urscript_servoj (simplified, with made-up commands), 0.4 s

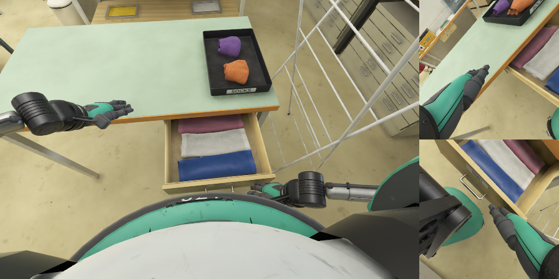R joints 11 76 -74 135 26 -57 65, 111 -203 765, -56 -1 -83, 81 18 -56, 30, tips 56 104 74, 27 143 97, 4 154 102, -18 145 97, -40 123 85. L joints 57 81 -82 127 44 -48 48, 383 256 890, -11 2 -99, -97 24 11, 28, tips 56 -104 74, 26 -140 101, 4 -153 102, -18 -145 98, -40 -123 85. Torso joints 329. Base. Head -6 60. Camera 85 -6 1365, 45 -5 -89, -10 -100 0
right: servoj([0.1872, 1.3295, -1.2985, 2.3621, 0.4458, -0.9935, 1.1312])
right: rq_move(176)
right: set_thumb([0.056, 0.104, 0.074])
right: set_index([0.027, 0.143, 0.097])
right: set_middle([0.004, 0.154, 0.102])
right: set_ring([-0.018, 0.145, 0.097])
right: set_little([-0.040, 0.123, 0.085])
left: servoj([0.9872, 1.4175, -1.4385, 2.2179, 0.7762, -0.8328, 0.8345])
left: rq_move(180)
left: set_thumb([0.056, -0.104, 0.074])
left: set_index([0.026, -0.140, 0.101])
left: set_middle([0.004, -0.153, 0.102])
left: set_ring([-0.018, -0.145, 0.098])
left: set_little([-0.040, -0.123, 0.085])
set_torso([0.329])
set_base([0.000, 0.000, 0.0000])
set_head([-0.0993, 1.0509])

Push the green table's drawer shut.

right: servoj([0.1875, 1.3242, -1.2966, 2.3575, 0.4354, -0.9933, 1.1347])
right: set_thumb([0.055, 0.103, 0.075])
right: set_middle([0.004, 0.153, 0.102])
left: servoj([0.9859, 1.4187, -1.4389, 2.2202, 0.7729, -0.8337, 0.8384])
left: rq_move(181)
left: set_index([0.027, -0.143, 0.097])
left: set_ring([-0.018, -0.145, 0.097])
set_base([0.000, 0.000, 0.0002])
set_head([-0.0978, 1.0495])
